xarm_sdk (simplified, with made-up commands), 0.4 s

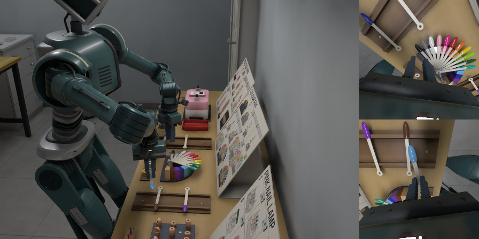R 283 -146 73, 2 -1 -100, -97 -23 -1, 8. L 326 106 88, 1 0 -100, 58 -82 0, 20. Base. Camera 486 -1242 781, -8 91 -41, 100 8 -1
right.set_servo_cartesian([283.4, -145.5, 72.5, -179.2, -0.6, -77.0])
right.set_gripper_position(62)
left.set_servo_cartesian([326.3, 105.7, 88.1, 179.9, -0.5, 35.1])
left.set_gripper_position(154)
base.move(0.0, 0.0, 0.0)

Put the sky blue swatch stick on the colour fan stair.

right.set_servo_cartesian([347.9, -51.7, 112.5, -179.5, -0.2, -50.4])
right.set_gripper_position(0)
left.set_servo_cartesian([295.7, 184.3, 52.3, 179.8, -0.4, 77.2])
base.move(-0.1, -0.1, 0.0)
